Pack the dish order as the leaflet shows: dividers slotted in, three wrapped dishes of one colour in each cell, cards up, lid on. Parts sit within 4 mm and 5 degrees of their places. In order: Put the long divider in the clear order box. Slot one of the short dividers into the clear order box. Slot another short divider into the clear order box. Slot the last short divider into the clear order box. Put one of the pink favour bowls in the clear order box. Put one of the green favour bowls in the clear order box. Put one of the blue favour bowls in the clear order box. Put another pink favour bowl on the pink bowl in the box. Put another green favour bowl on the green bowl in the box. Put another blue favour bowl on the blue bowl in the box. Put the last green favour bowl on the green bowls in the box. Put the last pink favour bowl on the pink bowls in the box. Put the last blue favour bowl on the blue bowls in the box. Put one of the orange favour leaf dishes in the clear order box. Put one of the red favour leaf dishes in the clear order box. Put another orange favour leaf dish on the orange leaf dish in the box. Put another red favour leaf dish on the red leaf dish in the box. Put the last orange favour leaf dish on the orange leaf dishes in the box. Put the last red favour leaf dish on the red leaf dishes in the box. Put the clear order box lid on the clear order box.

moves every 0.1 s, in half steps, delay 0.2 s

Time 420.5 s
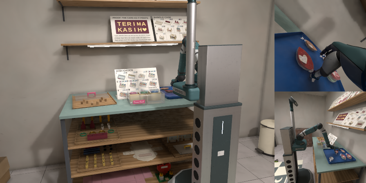C512 R595602746500590544483457589051t515502625i515592626m506544574e609489654

R468486502466494496500
R468492502466494496500
R470494503466494496500
R471496502469494496500
R479498499478496497500
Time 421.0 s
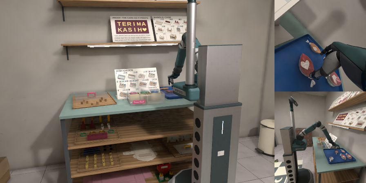C512 R588596746502598520478481596051t515502625i515592626m506544574e607482649

R488498497486498498500
R496500498
hold
hold
hold
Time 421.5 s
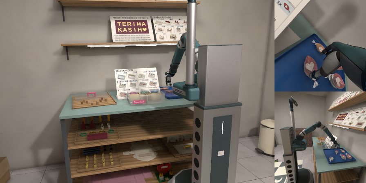C512 R583596745505600502475499597051t515502625i515592626m506544574e604484650

R500512497
R500528497
R502542499
R502550499
R502544499
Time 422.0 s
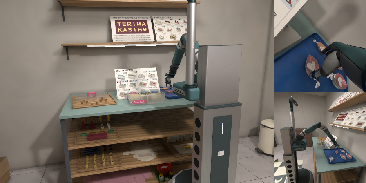C512 R583599745505600502475499597051t515502625i515592626m506544574e604486651

R503532498
R503518498
hold
hold
hold
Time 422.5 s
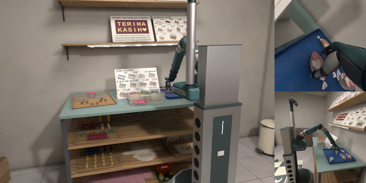C512 R583608746505600502475499597051t515502625i515592626m506544574e603492655

Rt500504500i500496500
hold
Rt500504500
Rt500504500i500496500
Rt500504500
Rt500504500i500496500
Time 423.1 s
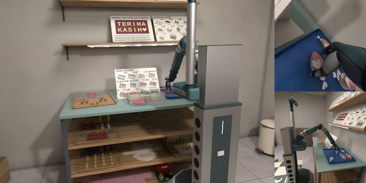C512 R583608746505600502475499597045t515506625i515588626m506544574e603492655

Rt500503500i500496500
Rt500499500i500501500
R502498499t500502500i500498500m500500499
Rm500500497
hold
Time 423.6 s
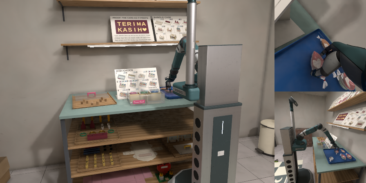C512 R583608746505600502475499597041t515508625i515585626m506544574e603492655

Rt500503500i500497500m500500497
hold
R502494496
R502476496m500500499
R502454496i501497500
R500430493
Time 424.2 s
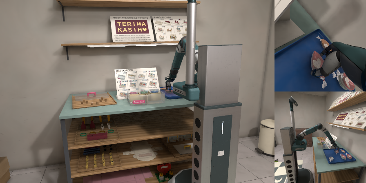C512 R583608746505600502475499597040t515509625i515584626m506544570e603491654

R493420480501498502500
R475436451501494502500
R460460422500490500500
R451478407500488500500
R446488400498486501500
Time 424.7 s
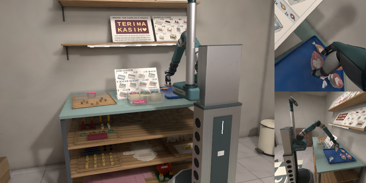C512 R580591741504600503473498596040t515509625i515584626m506544569e604479646

R445494399497486500500
R444494397498484501500
R442494398498484501500
R441494397498484501500
R440496395498482501500t501503500
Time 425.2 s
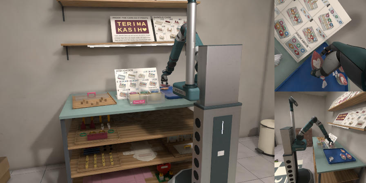C512 R568587718504600504462498593040t515509625i515584626m506544569e600467632

R440496395498480501500
R438496396498480501500
R437496395498480501500
R436496393498478501500
R436498393498478501500
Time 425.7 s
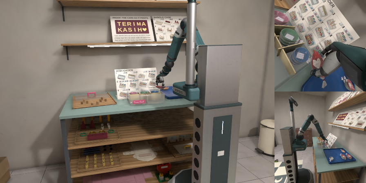C512 R553585689502600504446498584040t515509625i515584626m506544569e596460619

R436498398498478501500
R442500408497480500500
R454502427497484500500
R464502447498490501500
R477502467
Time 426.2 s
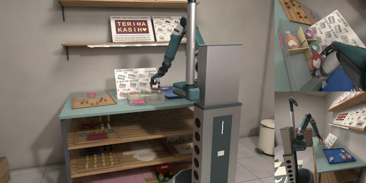C512 R540584665501600503430498572040t515509625i515584626m506544569e594457608

hold
hold
hold
R493502490502498499500
R491508492501494494500
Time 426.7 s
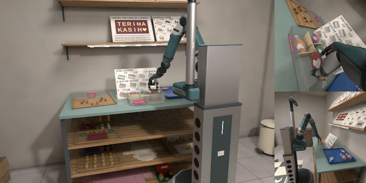C512 R536585659500600502427499568040t515509625i515584626m506544569e593456606

R491516492500492490500
R491524492499490488500
R491532495500490490500
R492540493500494493500
R494548492500498497500
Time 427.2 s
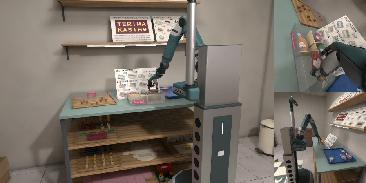C512 R536587659505600502424502565040t515509625i515584626m506544569e590458608

R495548491
R495548491
R495548491
R495544491
R495532491
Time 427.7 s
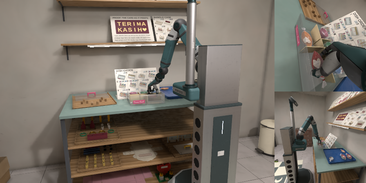C512 R535599659508600502421505562040t515509625i515584626m506544569e582464616

R494522492
R494516492
R495512491
Rt502503500i499497500
hold
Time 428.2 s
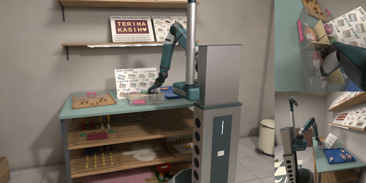C512 R535607659509600502421506562040t515509624i515584626m506544569e577469621

R497502492
hold
Rt501502500i500498500
Rt500501500i500499500
Rt500498500i500502500
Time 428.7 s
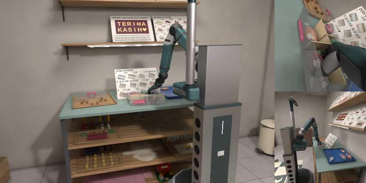C512 R535608659508600502421506562039t516509625i514584626m506544569e577470621

Rt500496500i500504500
hold
hold
R500496493
R500486493t501498500
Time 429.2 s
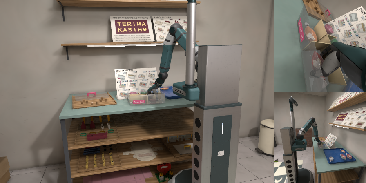C512 R535608659508600502421506562043t515508625i514587626m506544569e577470621

R497474492
R497454492t501498500
R497440492t500499500m500500502
R497432492m500500503
R494436492i501501500m500500503
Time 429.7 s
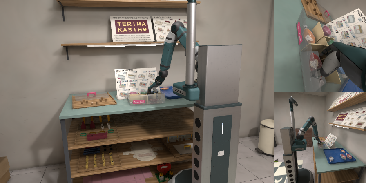C512 R535602659508600502421505562046t516505625i514588625m506544569e580466618

R494450492m500500503
R494468492
R494484492
hold
hold
